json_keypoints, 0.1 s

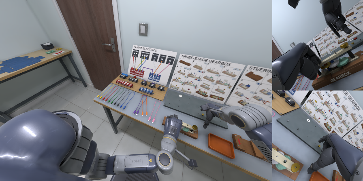R 504 -199 105, 1 0 -100, 100 9 1, 68, tips 15 -10 124, 15 102 125, 6 43 74, -10 41 66, -22 39 59. L 435 -66 72, 77 -2 -63, -63 1 -77, 0, tips 21 -44 80, 18 -46 124, 6 -43 74, -10 -40 66, -22 -38 60. Base. Camera 105 34 573, 64 31 -70, 43 -90 0
{"right": {"points": [502.5, -199.9, 224.7, 460.0, -203.3, 104.2, 547.2, -195.6, 105.1], "thumb": [14.6, -10.1, 123.6], "index": [15.2, 101.7, 124.9], "middle": [6.1, 43.2, 74.4], "ring": [-10.3, 40.5, 66.3], "little": [-21.5, 38.6, 59.4]}, "left": {"points": [342.1, -62.9, 148.1, 428.6, -65.4, 64.3, 441.2, -65.6, 79.8], "thumb": [20.7, -43.7, 80.3], "index": [17.5, -45.8, 123.7], "middle": [6.3, -43.1, 74.2], "ring": [-9.9, -40.4, 66.2], "little": [-22.3, -38.3, 60.1]}, "base": [0.0, 0.0, 0.000]}

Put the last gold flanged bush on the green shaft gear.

{"right": {"points": [523.6, -210.4, 215.9, 490.8, -216.8, 95.2, 561.3, -203.6, 96.6], "thumb": [15.6, 2.9, 124.6], "index": [15.2, 88.7, 123.9], "middle": [6.0, 42.6, 74.9], "ring": [-10.4, 40.6, 66.0], "little": [-21.2, 38.6, 59.4]}, "left": {"points": [343.9, -63.2, 141.0, 429.3, -64.8, 56.1, 442.2, -65.1, 71.4], "thumb": [21.4, -44.4, 80.9], "index": [20.5, -32.8, 117.6], "middle": [6.1, -42.8, 74.8], "ring": [-9.9, -40.6, 66.1], "little": [-22.4, -38.6, 60.6]}}
